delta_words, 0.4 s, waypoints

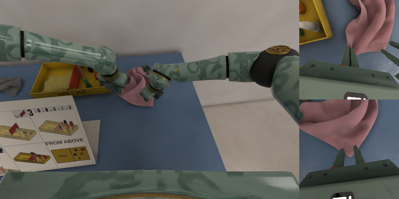R -3 545 367, -22 95 22, 72 0 70, 28. L -146 512 383, 3 99 13, 95 1 -32, 2. Base. Head 0 57. Camera 593, 0 84 54, 100 0 0

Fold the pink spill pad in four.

R down 24 tipaway 0 L right 0 tipaway 1 open 1 B500499500
